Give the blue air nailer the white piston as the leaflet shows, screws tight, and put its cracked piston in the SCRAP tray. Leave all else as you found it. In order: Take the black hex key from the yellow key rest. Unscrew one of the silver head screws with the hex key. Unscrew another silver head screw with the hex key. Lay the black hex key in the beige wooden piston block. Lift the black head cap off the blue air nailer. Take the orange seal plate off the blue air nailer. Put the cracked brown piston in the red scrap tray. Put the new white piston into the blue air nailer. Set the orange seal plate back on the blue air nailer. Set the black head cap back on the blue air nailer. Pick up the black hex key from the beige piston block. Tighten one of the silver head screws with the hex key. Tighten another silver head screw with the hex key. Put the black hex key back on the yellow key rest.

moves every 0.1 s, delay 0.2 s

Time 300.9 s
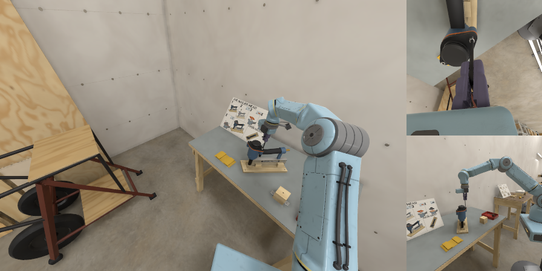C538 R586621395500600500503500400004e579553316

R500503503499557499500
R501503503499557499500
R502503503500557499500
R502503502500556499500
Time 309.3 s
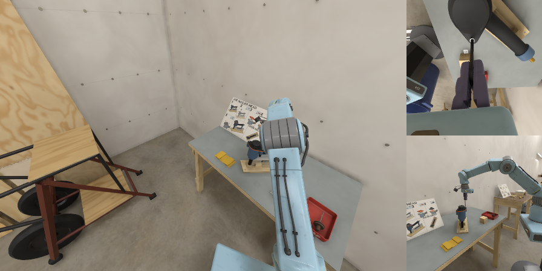C538 R589621395500600501580499561004e552557323

R497503498500557500500
R496503499500557499500e479514508
R497501499500543499500e482512507
R499498500
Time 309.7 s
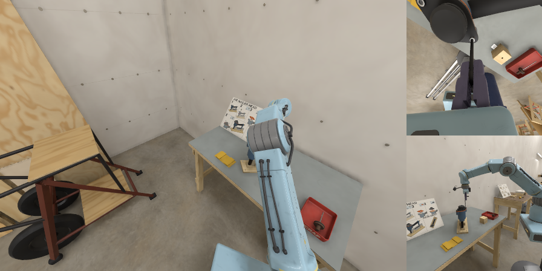C538 R587622394500600500600500491004e546559325

R501497500500491500500
R502497500500465501500
R503498500499449501500
R504499501500443501500
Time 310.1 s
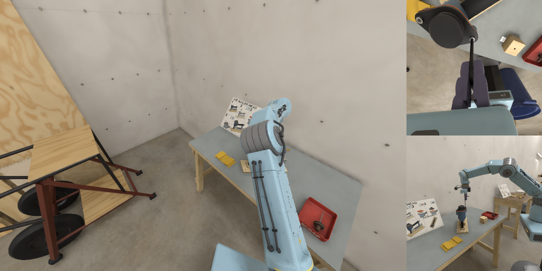C538 R587621394500600500599500489004e544560325

R503500503500442500500
R502500503500443500500
R501500504500443501500
R501499504500443501500
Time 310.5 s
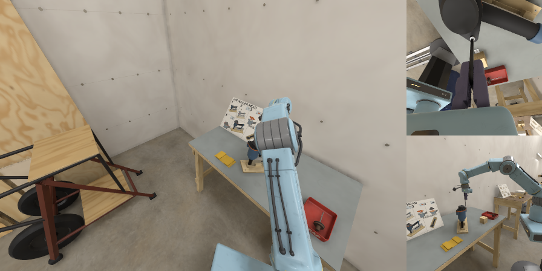C538 R589621394500600500573500568004e552556323

R501500503500444501500
R499500503500444500500
R499500503500444500500
R498500503500443500500
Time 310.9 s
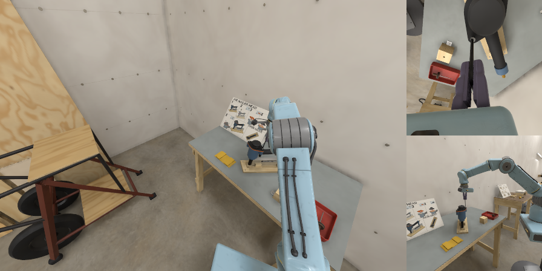C538 R589621396500600500508500600004e558555322

R497500503500443501500
R497500502500443501500
R497500501500444500500
R496500500500444500500
